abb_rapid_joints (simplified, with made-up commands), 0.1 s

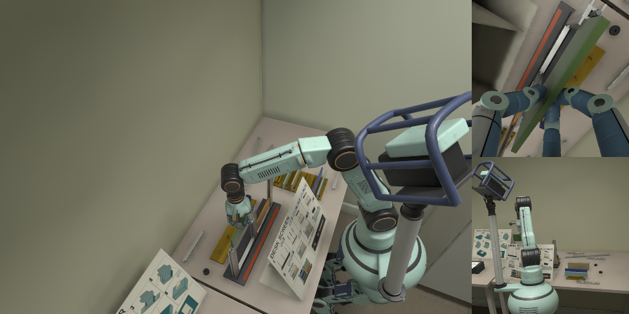R joints -19 14 87 -1 73 30, 450 157 279, -6 2 -100, 98 -19 -6, 4, tips 0 -13 146, 6 6 144, -6 6 144. Torso joints 224. Base. Camera 229 728 1266, 24 -65 -72, -96 -27 -8
MoveAbsJ [-18.6,14.4,86.5,-0.9,72.7,29.7], v10, fine, tool0;
g_MoveTo 3.6;
Set_thumb [0.0,-12.6,145.9];
Set_index [5.8,5.9,144.1];
Set_middle [-6.0,6.0,143.7];
Set_torso [224.4];
Set_base [0.0,0.0,0.0];

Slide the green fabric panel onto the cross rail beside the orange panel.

MoveAbsJ [-18.7,15.0,88.7,-1.4,69.7,30.0], v100, fine, tool0;
g_MoveTo 0.0;
Set_thumb [0.0,2.2,137.8];
Set_index [-7.8,-4.9,134.1];
Set_middle [6.9,-4.0,134.5];
Set_base [0.1,0.0,0.0];
